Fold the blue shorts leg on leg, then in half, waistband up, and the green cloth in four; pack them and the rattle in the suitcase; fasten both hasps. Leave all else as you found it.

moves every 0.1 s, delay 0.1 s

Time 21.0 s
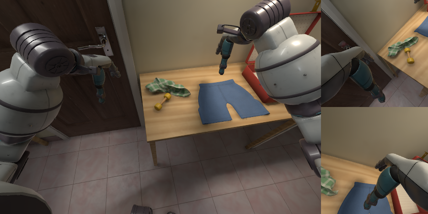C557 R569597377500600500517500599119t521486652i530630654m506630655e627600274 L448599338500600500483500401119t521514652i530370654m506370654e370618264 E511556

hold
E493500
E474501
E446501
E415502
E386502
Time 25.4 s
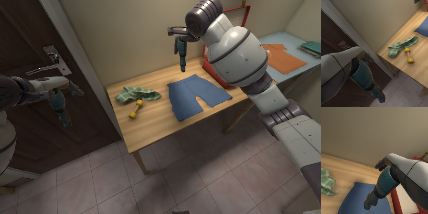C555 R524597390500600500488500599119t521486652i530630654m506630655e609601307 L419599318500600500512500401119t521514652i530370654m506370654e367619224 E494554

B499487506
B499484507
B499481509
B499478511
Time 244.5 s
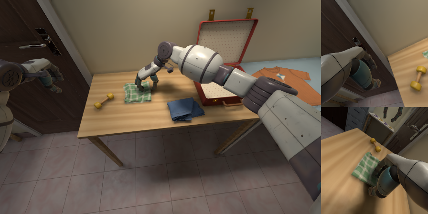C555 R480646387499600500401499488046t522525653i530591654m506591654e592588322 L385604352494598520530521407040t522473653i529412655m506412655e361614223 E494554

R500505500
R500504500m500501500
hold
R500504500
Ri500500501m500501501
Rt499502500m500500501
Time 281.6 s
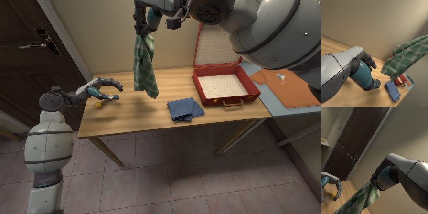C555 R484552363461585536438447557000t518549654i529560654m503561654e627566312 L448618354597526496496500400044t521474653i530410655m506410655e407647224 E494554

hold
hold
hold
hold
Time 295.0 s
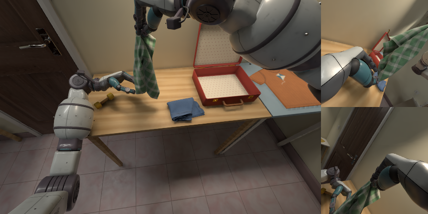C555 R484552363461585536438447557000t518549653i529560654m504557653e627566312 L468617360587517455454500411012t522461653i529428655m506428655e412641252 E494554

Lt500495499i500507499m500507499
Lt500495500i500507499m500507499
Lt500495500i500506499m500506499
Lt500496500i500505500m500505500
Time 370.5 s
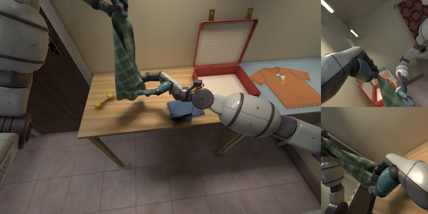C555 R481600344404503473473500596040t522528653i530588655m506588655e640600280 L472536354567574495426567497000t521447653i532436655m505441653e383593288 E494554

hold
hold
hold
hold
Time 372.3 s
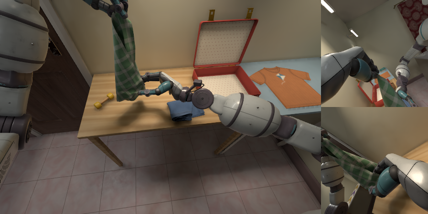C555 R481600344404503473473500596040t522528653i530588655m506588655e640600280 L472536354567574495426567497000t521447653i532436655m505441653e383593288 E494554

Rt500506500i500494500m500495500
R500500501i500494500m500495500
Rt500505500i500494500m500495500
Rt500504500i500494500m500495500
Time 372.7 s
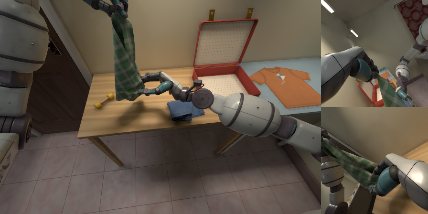C555 R481600345404503473473500596029t522533653i530582655m506583655e639600280 L472536354567574495426567497000t521447653i532436655m505441653e383593288 E494554

Rt500504500i500494500m500495500
Rt500504500i500494500m500494500
Rt499505500i500494500m500494500
Rt499505500i500494500m500494500
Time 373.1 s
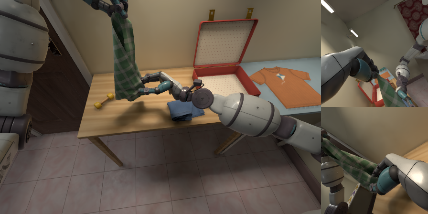C555 R481600345404503473473500596017t522538653i530574655m506576655e639600280 L472536354567574495426567497000t521447653i532436655m505441653e383593288 E494554

Rt500505500i500494500m500494500
Rt500505500i500493500m500494500
Rt500505500i500493500m500494500
Rt500505500i500493499m500494500
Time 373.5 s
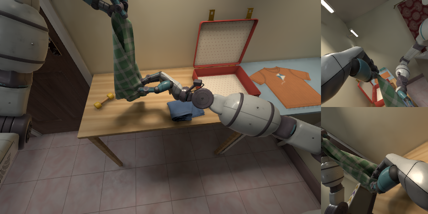C555 R481600345404503473473500596003t521544653i530567655m506569655e639600280 L472536354567574495426567497000t521447653i532436655m505441653e383593288 E494554

Rt500505500m500494500
Rt500506500m500494500
Rm500496499
Rt502516495i499488496m500495498
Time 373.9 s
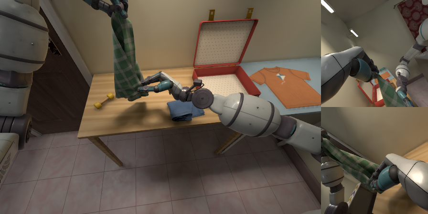C555 R481600345404503473473500596000t521546655i530564655m506561655e639600280 L472536354567574495426567497000t521447653i532436655m505441653e383593288 E494554

R500500501t503529488i499480491m501491495
Rt505539482i498473487m501488493
hold
R500500501
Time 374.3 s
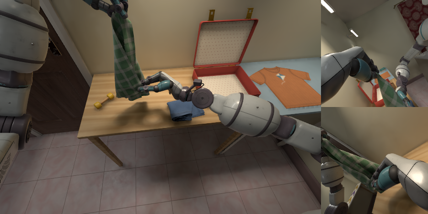C555 R481600345404503473473500596000t520548654i529564655m505559654e639601280 L472536354567574495426567497000t521447653i532436655m505441653e383593288 E494554

hold
Rm503493496
R501500501
hold
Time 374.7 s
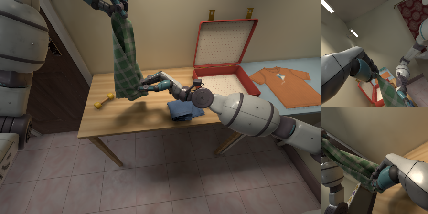C555 R481600345404503473473500596000t522550654i531564655m507558653e639601279 L472536354567574495426567497000t521447653i532436655m505441653e383593288 E494554

Rt504536483
Rm498490494
hold
hold
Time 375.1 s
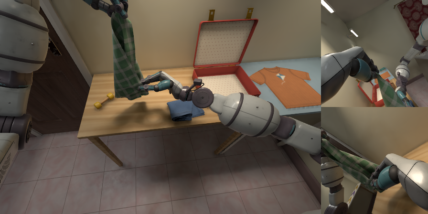C555 R481600345404503473473500596000t521550654i531564655m505558653e639601279 L472536354567574495426567497000t521447653i532436655m505441653e383593288 E494554

hold
hold
hold
hold
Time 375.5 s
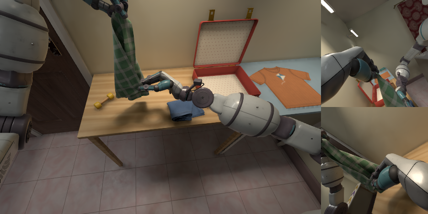C555 R481600345404503473473500596000t521550653i531564655m504557652e639601279 L472536354567574495426567497000t521447653i532436655m505441653e383593288 E494554

hold
hold
hold
hold
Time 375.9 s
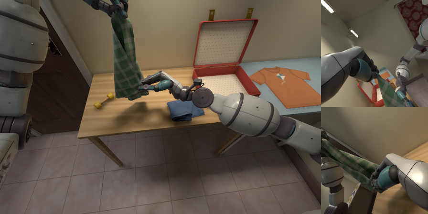C555 R481600345404503473473500596000t521550653i531564655m504557652e639601279 L472536354567574495426567497000t521447653i532436655m505441653e383593288 E494554

hold
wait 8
Re500499501
Re498505497
Re496512492
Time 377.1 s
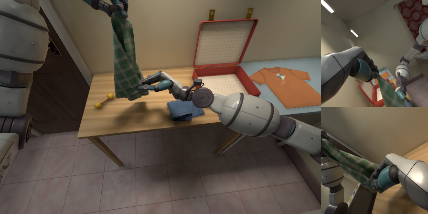C555 R481600345404503473473500596000t521550653i531564655m504557652e639602279 L472536354567574495426567497000t521447653i532436655m505441653e383593288 E494554

Re494517489
Re492520488
R499500500e490522487
R500499500e492518488
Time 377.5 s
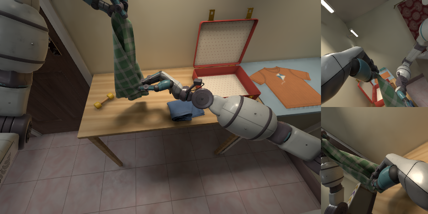C555 R481600345404504473473500596000t521550653i531564655m504557652e635610274 L472536354567574495426567497000t521447653i532436655m505441653e383592288 E494554

R503496499501500499500e499505494 L498500499500498500500
R507494499502500497500e507493499 L497500498500496501500
R508492499502500496500e510488502 L496499498500495502500
R508492499502500496500 L495499497499495502500
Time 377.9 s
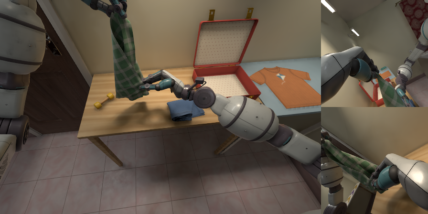C555 R483598345404507473473499596000t521550653i531564655m504557652e637609273 L471536354566575498425566493000t521447653i532436655m505441653e381592286 E494554

R508492499502500496500 L494500497499495501500
R509491499502500496500 L494500497500494501500
R509490499502500495500 L494500497500493502500
R509489498503499495500 L493499496500493502500
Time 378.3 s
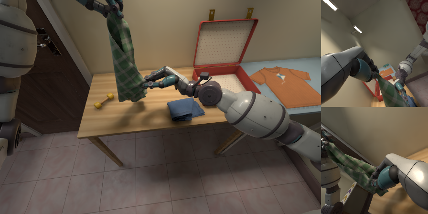C555 R487594345405515473473498596000t521550653i531564655m504556652e641604273 L468536353564577503425564486000t521447653i532436655m505441653e376592281 E494554

R509489498503499495500 L492500495500493502500
R508489498503500494500 L491500496500493502500
R508488498503500494500 L491500495500492503500
R507488498503499494500 L490500494500491503500
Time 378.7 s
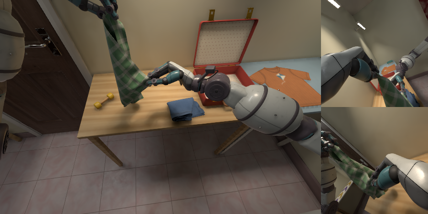C555 R491590344406524474472496596000t521550653i531564655m504556652e645599273 L464536351561579510424561477000t521447653i532436655m505441653e371591276 E494554

R507487497503499493500 L489499494499491502500
R506487497503499493500 L488499494499491503500
R506487497503499493500 L488499494500491503500
R505488497504499493500 L487500493500491503500
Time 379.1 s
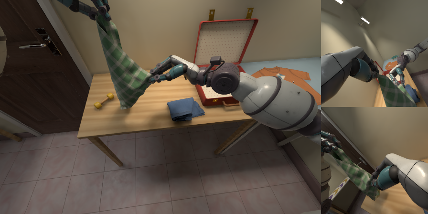C555 R494585343410534474470494595000t521550653i531564655m504556652e648593275 L459536349556581517426558466000t521447653i532436655m505441653e364588269 E494554

R504487497504499493500 L487500493499490503500
R503487497503499492500 L486499493499490503500
R503487496504499492500 L485499492500490503500
R503488496504499492500 L485500492500489503500
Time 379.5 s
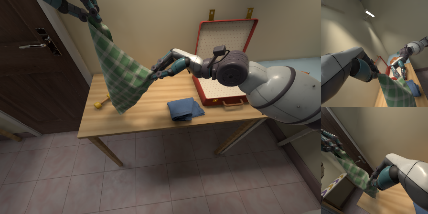C555 R496580341414545475468492594000t521550653i531564655m504556652e649588278 L453536346549584524429555455000t521447653i532436655m505441653e356585261 E494554

R502488496504500492500 L484501492499489504500
R501488496504500492500 L483501491498490504500
R499488496504499492500 L482502490497490504500
R498488497504498492500 L481503490497490504500
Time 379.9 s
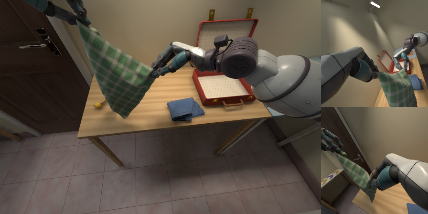C555 R496575340420556478467490594000t521550653i531564655m504556652e649584281 L445536342540587529435549443000t521447653i532436656m505441652e349580251 E494554

R496488496505498492500 L480505490497489504500
R494488495505498492500 L479506489497489504500
R492488495505498492500 L479507488498490504500
R490489495504499492500e489491520 L478507488498490504500
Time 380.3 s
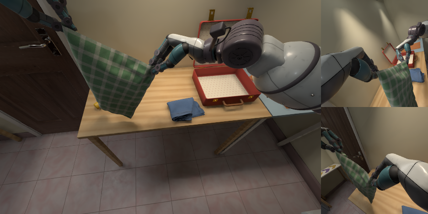C555 R494570338428567481463487592000t521551653i531564655m504556652e645581288 L436539337531590531442544431000t521447653i532436656m505442652e343574240 E494554

R488489495504499492500 L478508488497490504500
R487489495505498493500 L478508489497490504500
R486491495505498493500 L480510489497490504500
R485491495504498493500 L480509490498490503500
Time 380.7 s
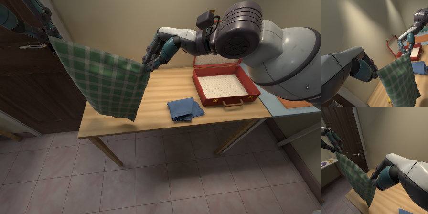C555 R489567336436575484460484590000t520551653i531564655m504557652e638578297 L426543333521593531451538421000t521447653i532436656m506442652e337567226 E494554

R485492495504499493500 L480509490498491503500
R485494495504499493500 L480509490497491503500
R485495495504498493500 L481510491497491502500
R486496495504498493500 L482510492497492502500
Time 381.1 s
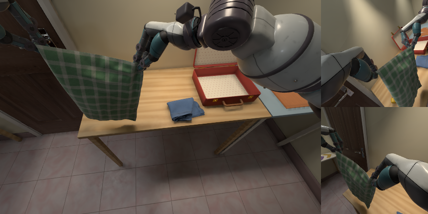C555 R483564334444582488456483588000t520551653i531564655m504557652e629576307 L417548328514594530462533414000t521447653i532435656m506442652e334559212 E494554

R486498495504499493500 L483511492497492502500
R486499495504499494500 L483511492497493501500
R485499495503498494500 L483512493497493501500
R485499496503498494500 L484513494497493501500
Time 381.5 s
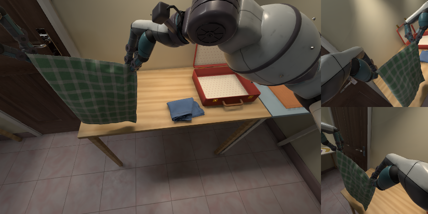C555 R477564332452587491453483586000t520551653i531564655m504557652e620573315 L410553325509596527471529409000t521447653i532435656m506442652e334560205 E494554

R485499496503499495500e480490517 L485512494497493501500
R485500496503499495500 L486512494497494502500
R486500496503499495500 L487511494497494502500
R486499496502499496500 L488510495498495501500
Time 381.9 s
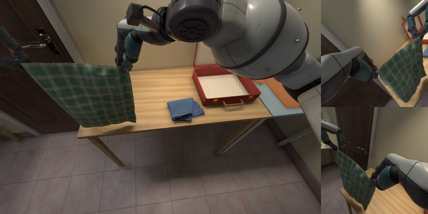C555 R472563330459591495450482585000t520551653i531564655m504557652e612569321 L403558321506597524479524405000t521447653i532435656m506442652e336567203 E494554

R486499496502499496500 L488511495498495501500
R487499497502499496500 L489510496498495501500
R488500497502499497500 L490509496498496501500
R491500497502499497500 L492507496498497501500
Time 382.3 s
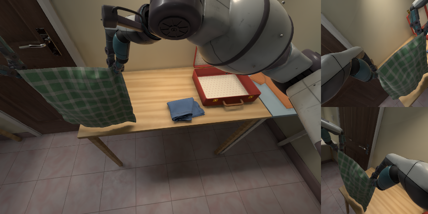C555 R466563328464593497448483583000t520551653i531564655m504557652e604567326 L398562319504598521486522403000t521447653i532435656m506442652e338574201 E494554

R495500498 L496504498499498501500
hold
hold
hold
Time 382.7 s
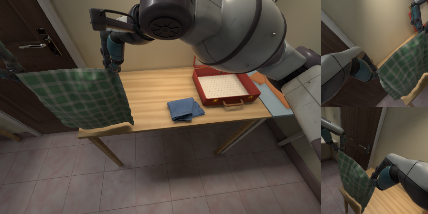C555 R465563328465594497447483583000t520551653i531564655m504557653e601566327 L397563319503598521487521403000t521447653i532435656m506442652e338575201 E494554

hold
hold
hold
hold
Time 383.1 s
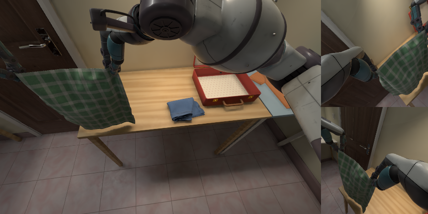C555 R465563328465594497447483583000t520551653i531564655m504557653e601566327 L397563319503598520487521403000t521447653i532435656m506442652e338575201 E494554

hold
hold
hold
hold
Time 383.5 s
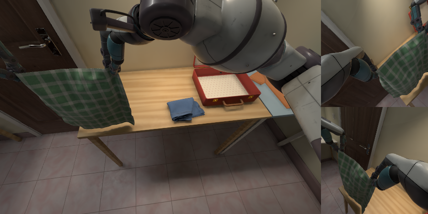C555 R465563328465594497447483583000t520551653i531564655m504557653e601566327 L397563319503598520487521403000t521447653i532435656m506442652e338575201 E494554

hold
hold
hold
hold
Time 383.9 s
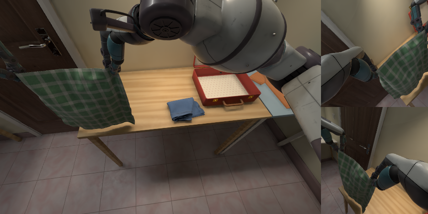C555 R465563328465594497447483583000t520551653i531564655m504557653e601566327 L397563319503598520487521403000t521447653i532435656m506442652e338575201 E494554

hold
hold
hold
hold
hold
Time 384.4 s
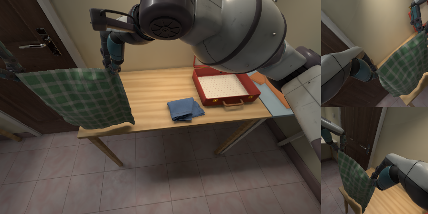C555 R465563328465594497447483583000t520551653i531564655m504557653e601566327 L397563319503598520487521403000t521447653i532435656m506442652e338575201 E494554

hold
hold
hold
hold
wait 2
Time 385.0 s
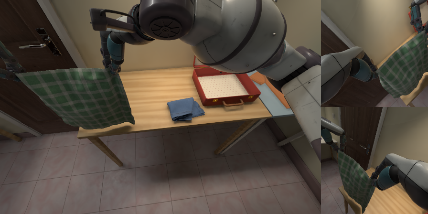C555 R465563328465594497447483583000t520551653i531564655m504557653e601566327 L397563319503598520487521403000t521447653i532435656m506442652e338575201 E494554

hold
hold
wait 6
B497500500
B487500500
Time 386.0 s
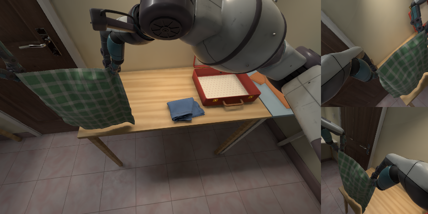C555 R465563328465594497447483583000t520551653i531564655m504557653e602566327 L397563319503598520487521403000t521447653i532435656m506442652e338575200 E494554

B471500500
R501497495 B457500500
B450500500
B452500500
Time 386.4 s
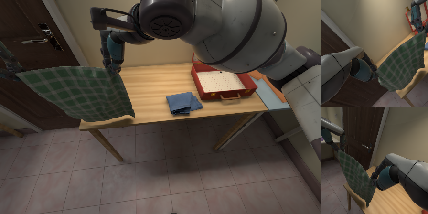C555 R465563328465594497447483583000t520551653i531564655m504557653e602566327 L397563319503598520487520403000t520447653i532436656m505442652e338574201 E494554

B462500500
B478500500
hold
hold
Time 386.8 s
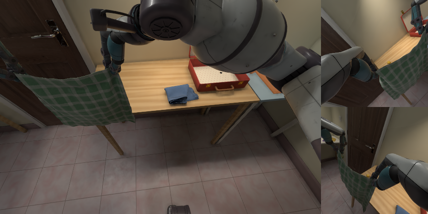C555 R465563328465594498447482583000t520551653i531564655m504557653e601566328 L397563319502598521487521403000t520447653i532436656m505442652e338575202 E494554

hold
hold
hold
hold
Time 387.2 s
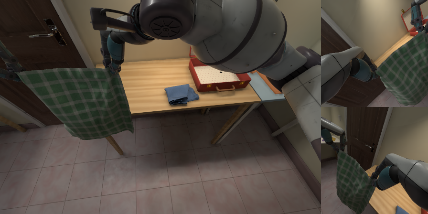C555 R465563328465594497447483583000t520551653i531564655m504557653e602566327 L397563319503598520487521403000t520447653i532436656m505441652e338574201 E494554

hold
hold
L500500501
hold
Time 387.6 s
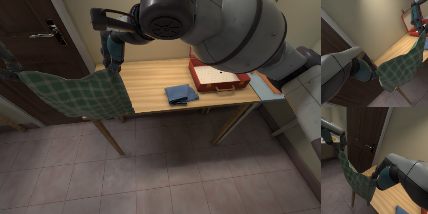C555 R465563328465594497447483583000t520551653i531564655m504557653e602566327 L397563319503598520487521403000t520447653i532436656m505441652e338574200 E494554

L500500499
hold
hold
hold
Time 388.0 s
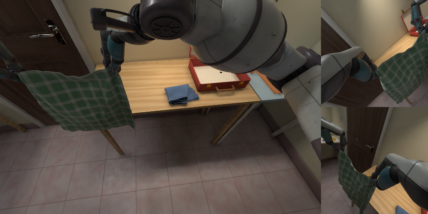C555 R465563328465594497447483583000t520551653i531564655m504557653e602566327 L397563319503598520487521403000t520447653i532436656m505441652e338575201 E494554

hold
hold
hold
hold
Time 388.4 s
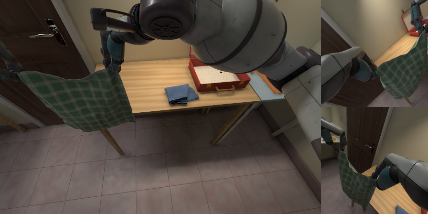C555 R465563328465594497447483583000t520551653i531564655m504557653e602566327 L397563319503598520487521403000t520447653i532436656m505441652e338575201 E494554

hold
hold
hold
hold
